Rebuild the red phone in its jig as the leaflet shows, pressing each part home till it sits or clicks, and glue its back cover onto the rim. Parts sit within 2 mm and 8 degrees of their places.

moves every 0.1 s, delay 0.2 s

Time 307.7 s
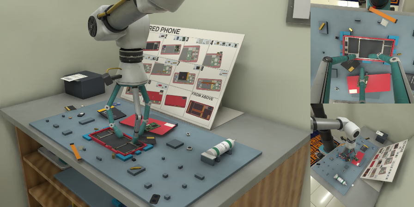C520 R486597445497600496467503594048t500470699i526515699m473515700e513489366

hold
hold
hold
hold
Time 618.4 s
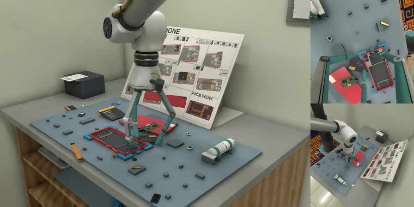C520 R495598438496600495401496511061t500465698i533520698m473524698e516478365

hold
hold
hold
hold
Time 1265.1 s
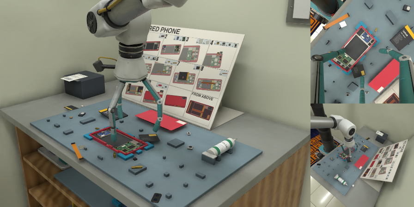C520 R485592448495599510553494584123t500432700i559534700m441534700e514486358

R498504499501500498500
R498504499501500498500
R498504499501500498500
R498505499501500498500
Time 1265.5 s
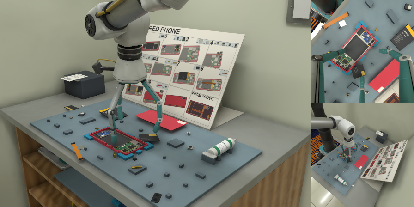C520 R485593448496599511553492584123t500432700i559534700m441534700e514486358

R498504499501500498500
R497504499501500498500
R497504500501500498500
R498504500
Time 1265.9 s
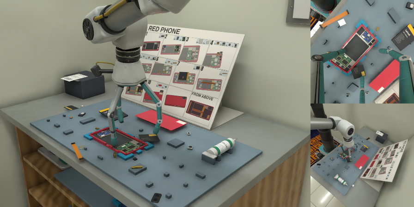C520 R485594448498599512553490584123t500432700i559534700m441534700e514488358

R498504500
R499504500
R499504499
R499505499
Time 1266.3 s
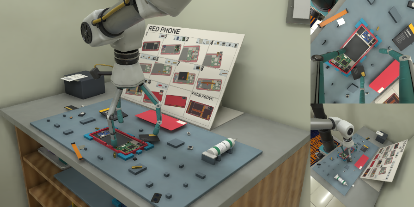C520 R485595448500599513553489584123t500432700i559534700m441534700e514488358

R499505499500500500500t500499500
hold
hold
hold
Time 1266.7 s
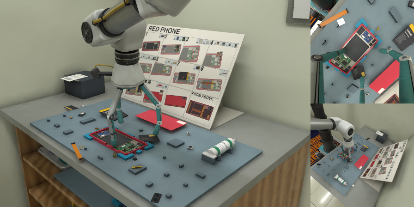C520 R485596448499599512553490584123t500432699i559534700m441534700e514489358

hold
hold
hold
hold
Rt500498501
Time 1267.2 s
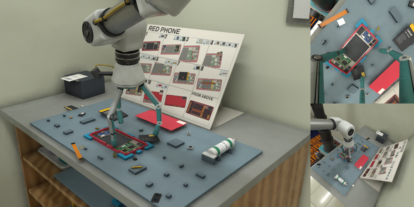C520 R485596448499599512553491584123t500432699i559534700m441534700e514488358

hold
hold
Rt500498500
R498505499
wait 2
Rt500498500
hold
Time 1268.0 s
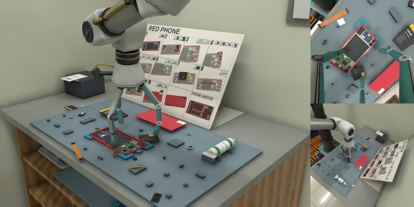C520 R485596448498599512553491584123t500432700i559534700m441534700e514488359

Rm499500500
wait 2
R498506498501500500500m499501500
R499507498
R499508498
R499509498501501501500
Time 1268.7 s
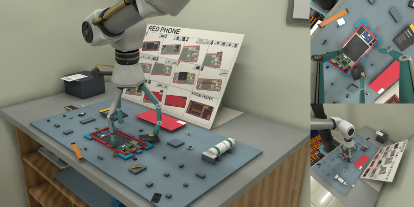C520 R485596448499599512553491584123t500432700i559534700m441534699e513489359

R499511498t500498500
R499512498500500502500
R498513498
R499514498t500499500m498502501
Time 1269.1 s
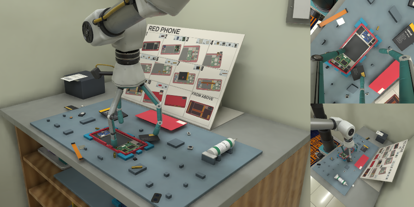C520 R486596448499599512553491584123t500431699i559534700m442533699e513489359

hold
hold
hold
Rt500500501m498503502
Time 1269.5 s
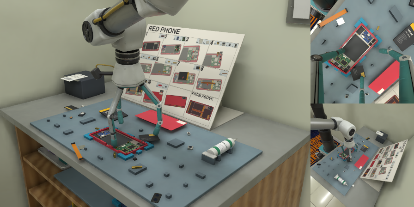C520 R485596448499599510553492584124t500430699i559534700m441533698e513489360

Rm498504502
Rt500501501
hold
hold
Rt500501501m497505502
hold
R499514497502500503500t500502501
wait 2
R499515497m496505501
R499516498
R499518498
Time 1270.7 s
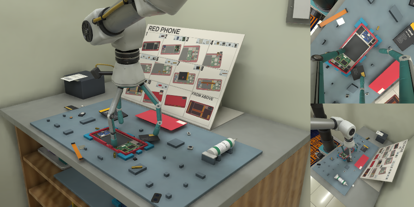C520 R485596448499599510553492584123t500431699i559534700m442533700e513489360

R499519497t500502501m496506500
R499520497502500504500
R499521497t500503501
R499521497502500504500m495506501
hold
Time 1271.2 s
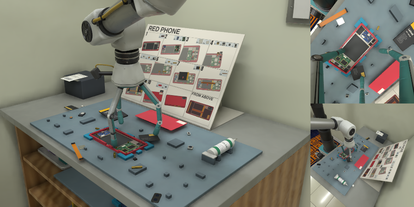C520 R485596448500600510553492584124t500431699i559534700m441533699e513489361

Rm495506502
Rt500503501
Rm495507502
hold
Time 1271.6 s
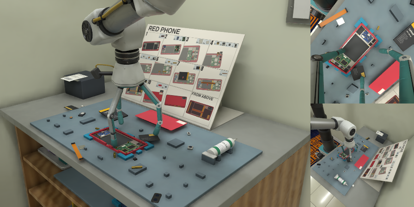C520 R485596448500600509553493584124t500431699i559534700m441534698e513489361

Rm494507502
Rt500503501
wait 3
Rt500504501m493507501
hold
hold
R499518497t500504502
R499516497
R499513497504500503500
R499511497
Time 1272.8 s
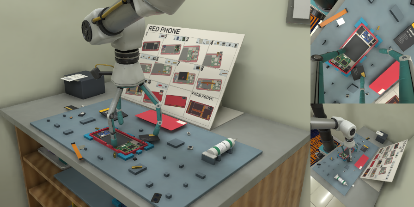C520 R485596448500600509553493584123t500432700i559534700m441534699e513489361

R499509498t500503501m492507501
R499507498503500502500
R499505498
R499503498503500501500t500502500m492505500
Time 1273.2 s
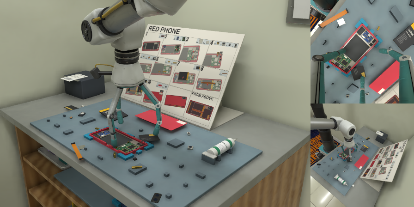C520 R485596448499600510553492584123t500433700i559534700m441535700e513489360

hold
R499503499t500501500m495501499
Rt500499500m503497499
Rm506495499
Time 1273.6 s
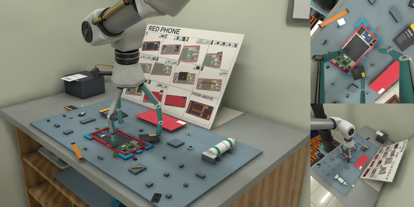C520 R485596448499599511553491584128t500434700i559534700m434540701e513489359

Rm505496500
hold
Rt500499500
Rm501499500
hold
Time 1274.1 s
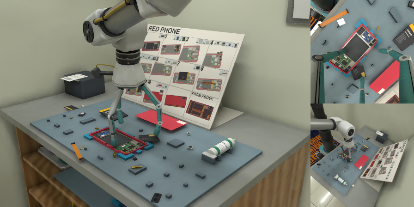C520 R485596448498599512553491584123t500433700i559534700m440535700e513489358

Rt500498500
hold
Rt500498499
R498501499t500498499
R498497499500500500500
R498495499500500501500t500499500e502494502
hold
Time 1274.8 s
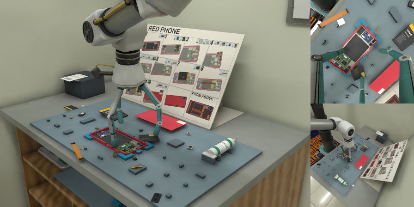C520 R485596448498599512553491584124t500431699i559534700m441534700e513489358

R499498500t500501501
hold
R499503499t500501500
R498506499500500499500
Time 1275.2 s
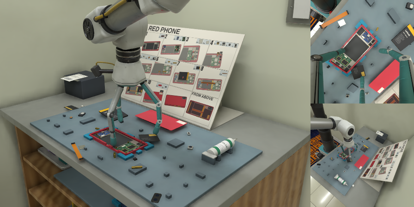C520 R485594448497599512553491584124t500431699i559534700m441534700e514487358

R498507499
hold
R499503500
hold
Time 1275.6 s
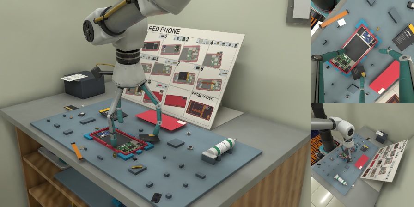C520 R485596448498599512553491584124t500432699i559534700m441534700e514488358

hold
hold
hold
Rt500500501
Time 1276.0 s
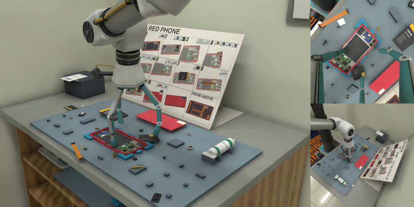C520 R485596448498599512553491584124t500431699i559534700m441534700e514488358

hold
hold
hold
hold
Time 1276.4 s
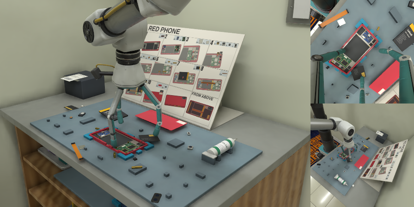C520 R485596448498599512553491584124t500431700i559534700m441534700e514488359

hold
Rt500501500
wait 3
Rt500501500
Rm500500499
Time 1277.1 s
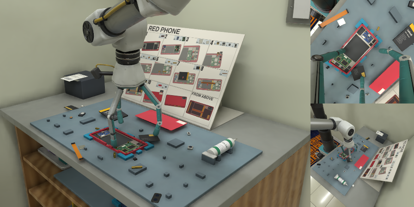C520 R485596448498599512553491584124t500431700i559534700m441534700e514488359

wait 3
R498500500
R499497500m500500501
R499495500
hold
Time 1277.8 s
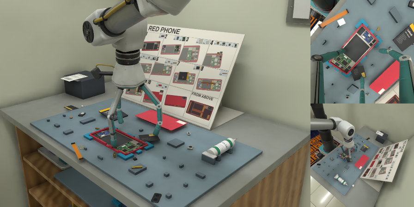C520 R485596448498599512553491584124t500432700i559534700m441535699e514488359

R498497499500500501500t500499500
hold
R498502500500500500500
R498506500
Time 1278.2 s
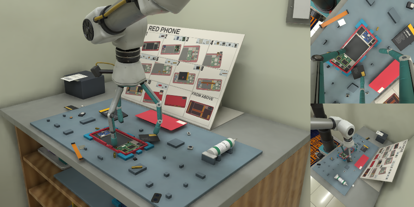C520 R485594448498599512553491584124t500432700i559534700m441535700e514488358

R498508499
R498506499500500499500
hold
hold
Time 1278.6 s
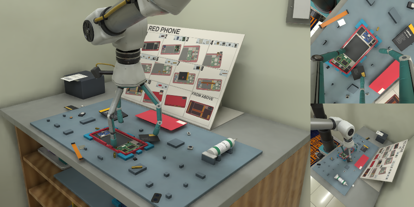C520 R485596448498599512553491584124t500431700i559534700m441535700e514488358

hold
hold
hold
hold
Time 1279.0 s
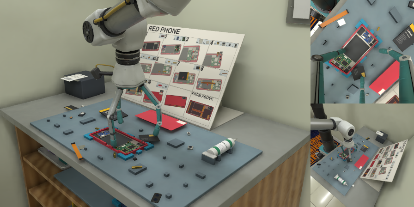C520 R485596448498599512553491584124t500432700i559534700m441534700e514488358

hold
hold
hold
hold
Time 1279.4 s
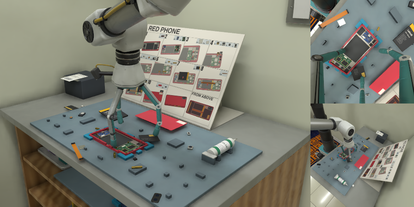C520 R485596448498599511553491584124t500432700i559534700m441534700e514488359

hold
hold
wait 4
Rm500499500
hold
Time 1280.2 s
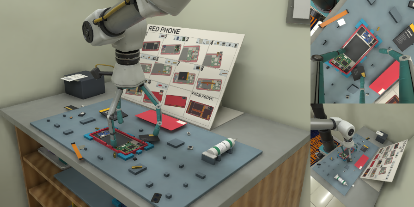C520 R485596448498599512553491584124t500431700i559534700m441534700e514488359

hold
hold
Rt500501500
hold
hold
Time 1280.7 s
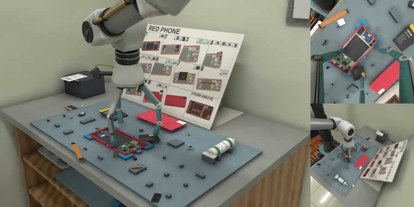C520 R485596448499599512553491584124t500431700i559534700m441534699e514488358

R499499499
R499496499500500501500
hold
R499496500
hold
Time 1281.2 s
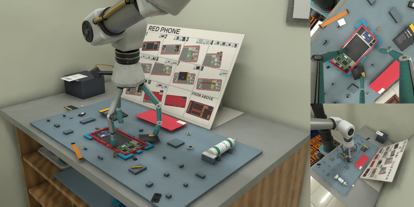C520 R485595448498599512553491584123t500432700i559534700m441534699e514488358

R499500500m500501500
R498504500
R498507499
R498507499501500499500
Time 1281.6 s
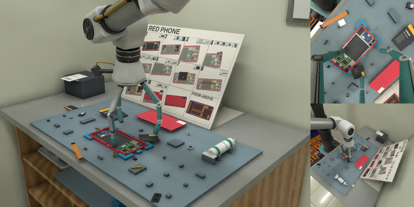C520 R485594448498599512553491584123t500432700i559534700m441534699e514488358

hold
hold
R499503500500500500500
hold
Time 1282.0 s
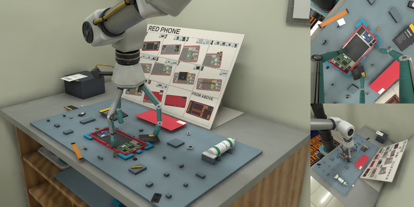C520 R485596448498599513553490584124t500432699i559534700m441534699e514488358

hold
R498502499
hold
hold
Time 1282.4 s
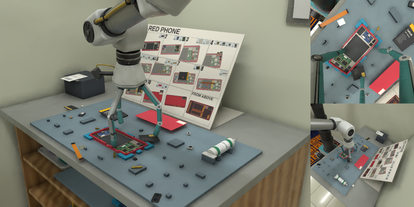C520 R485596448498599512553491584124t500431699i559534700m441535699e514488358

hold
Rt500499500
hold
hold
Rt500499501
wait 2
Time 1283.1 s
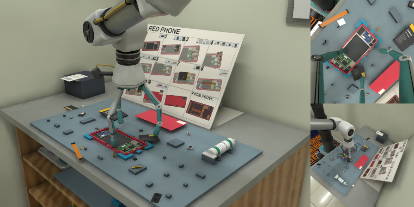C520 R485596448498599512553491584124t500432699i559534700m441535699e514488358

Rt500499500
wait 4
R498502499m500499500
R499499499t500499499
R499496499500500500500
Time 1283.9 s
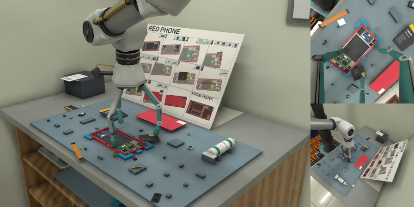C520 R485596448498599512553491584124t500432700i559534700m441534699e514488358

hold
R498496500t500501500
hold
R498500500
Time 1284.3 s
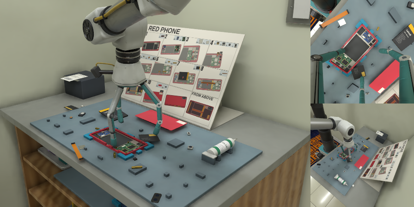C520 R485595448498599512553491584124t500431699i559534700m440534699e514488358

R499504500
R499507500
R498507500
hold
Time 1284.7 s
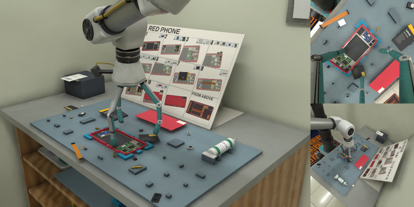C520 R485595448498599512553491584124t500432699i559534700m440534699e514488358

R498502499
Rm500501501
Rt500500501m500501500
hold
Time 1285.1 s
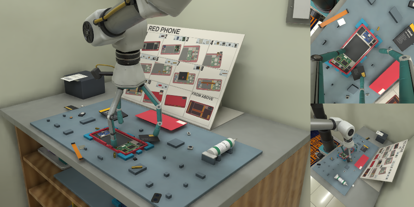C520 R485596448498599512553491584123t500432699i559534700m440534699e513489358

hold
R498502500501500499500t500499500
hold
R498502499
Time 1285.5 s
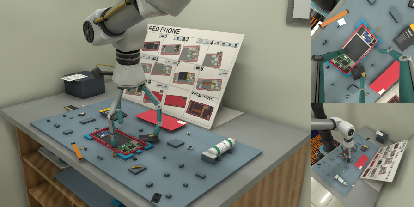C520 R485596448498599511553491584124t500432700i559534700m441534699e513489358

hold
hold
hold
hold
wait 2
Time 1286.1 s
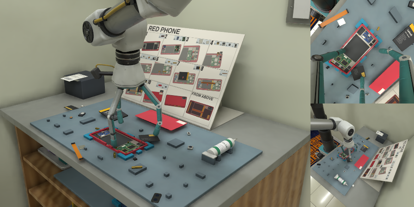C520 R485596448498599512553491584124t500432700i559534700m441534699e513489358

hold
hold
hold
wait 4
R499499499
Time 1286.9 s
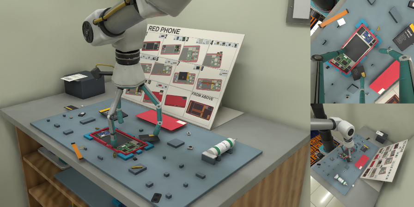C520 R485596448498599512553491584124t500432700i559534700m441534699e513489358

R499496499500500501500
Rm500499501
R498496500
hold
R498500500
